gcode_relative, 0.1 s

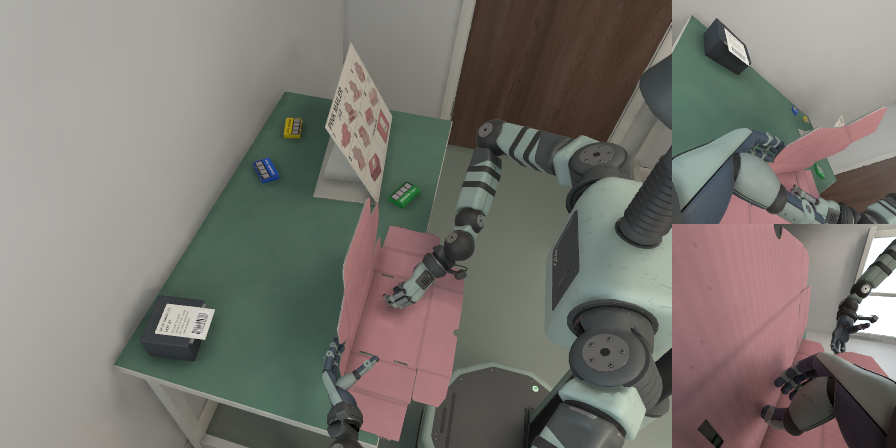R 417 -54 796, 69 -5 -73, 11 99 4, 26, tips 13 20 104, 18 58 105, 3 59 105, -10 59 103. L 460 180 925, -29 -94 15, -86 33 39, 81, tips 13 11 103, 17 -89 104, 4 -90 105, -11 -87 103. Base. Camera 369 614 1830, 19 -62 -76, -96 -28 0

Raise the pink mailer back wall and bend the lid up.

T1 G91 G1 X0.0 Y0.0 Z0.0 A0.0 B0.0 C0.0 S33.4
T2 G91 G1 X2.9 Y13.1 Z1.7 A-0.1 B1.5 C0.2 S80.6
T2 M100 (ring) 0.6 -0.7 -1.0
